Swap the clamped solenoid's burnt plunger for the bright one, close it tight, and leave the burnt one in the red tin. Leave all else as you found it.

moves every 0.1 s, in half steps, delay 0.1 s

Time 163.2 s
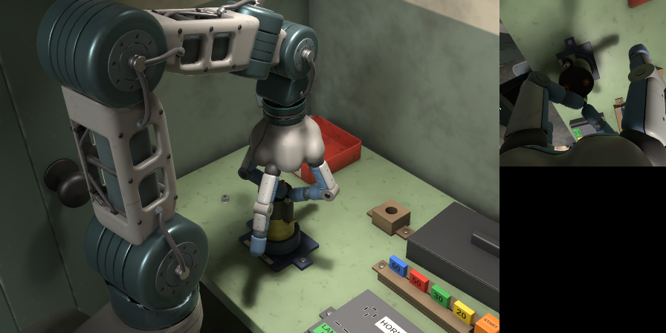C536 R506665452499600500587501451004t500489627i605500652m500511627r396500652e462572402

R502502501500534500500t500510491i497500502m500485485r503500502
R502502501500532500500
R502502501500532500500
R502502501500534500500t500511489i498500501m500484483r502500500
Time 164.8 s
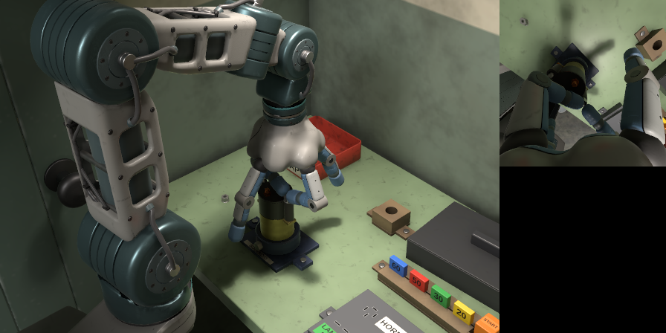C536 R506665452499600500559501420004t500489627i599500656m500511627r403500656e459572404

Rt500490500i506500497m500510500r494500497
Ri515500491r484500491
Ri518500488r482500489
Rt500498501i517500488r486500491
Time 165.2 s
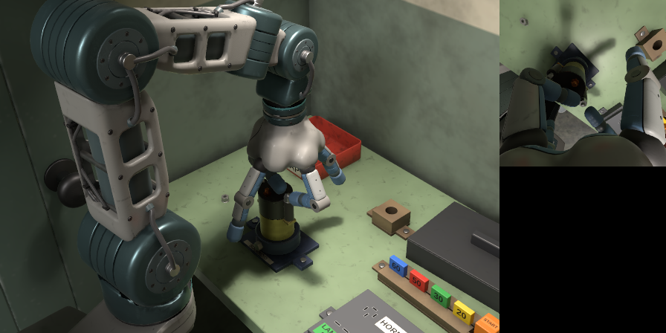C536 R506665452499600500559501420020t500480627i604500653m500519627r397500653e459572404

R500494500i512500491r489500492
R500480500i508500494r492500494
R500464500r493500494
R500448500498498499500i502500498
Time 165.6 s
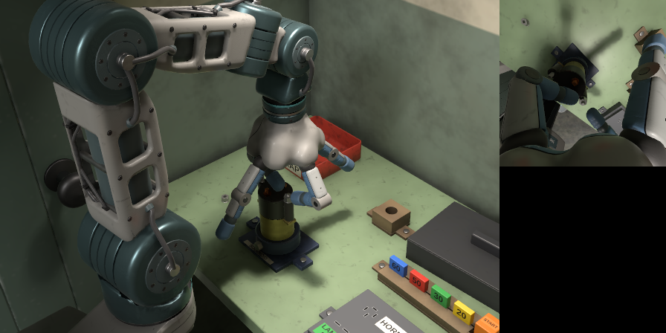C536 R506663452499600500559501420024t500478628i621500640m500522627r381500642e459572403

R495446509498484499500
R483456523500458500500i501500499r498500499
R476472535500438500500
R472488539500428500500
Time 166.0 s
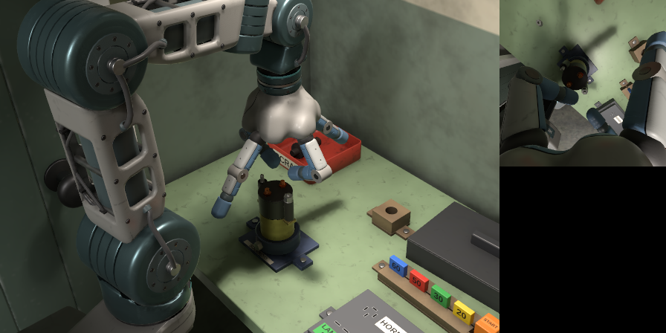C536 R504653454500600500570500429025t500478628i623500639m500522627r376500638e457572401

R469498542500424500500
R469500542500422500500
R469500542500422500500
R468500541500422500500
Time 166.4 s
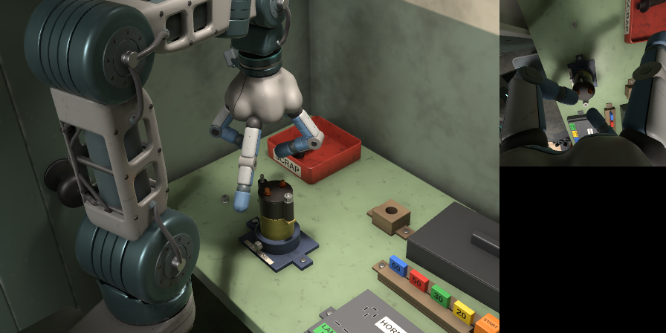C536 R498651462500600500597500476025t500478628i624500639m500522627r376500638e459572403

R469500542500422500500
R469500542500422500500
R469500542502422501500
R469500542502422501500
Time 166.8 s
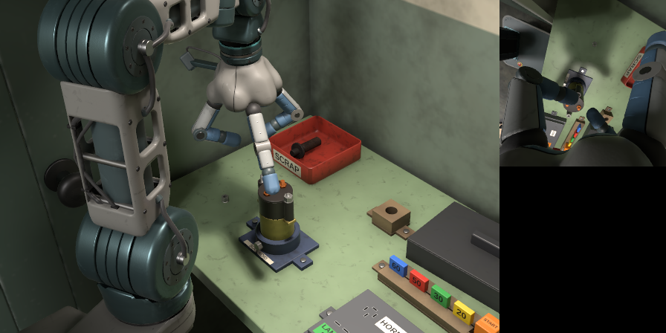C536 R491651471501600500595499532025t500478628i624500639m500522627r376500638e461572407

R471500541500422500500
R471502541500424500500
R469506542500424500500
R469514542502422501500
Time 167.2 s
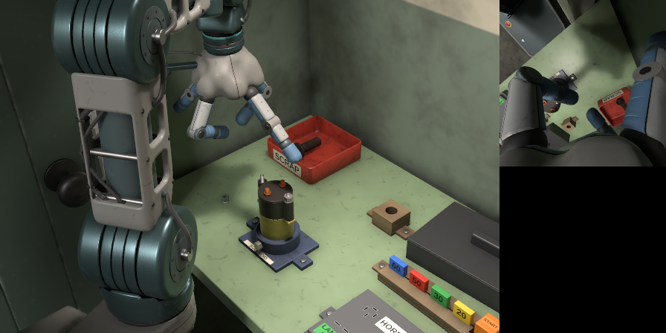C536 R485651480500600500562500578025t500478628i624500639m500522627r376500638e463573413

R472534536502432501500
R481560526500452500500
R490580515500472500500
R496588505500488500500
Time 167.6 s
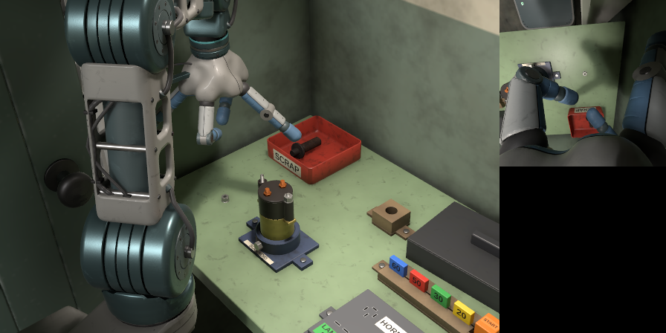C536 R479659488500600500519500598025t500478628i624500639m500522627r376500638e464574420

R500586500
R501582498503500500500
R500570500
R500550500
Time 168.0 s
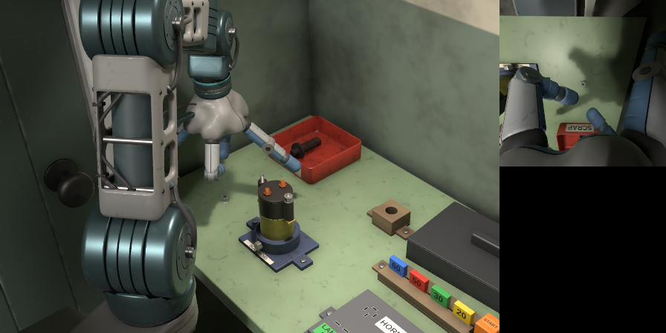C536 R479677489500600500513500599025t500478628i624500639m500522627r376500638e465577427

R498530499
hold
hold
hold
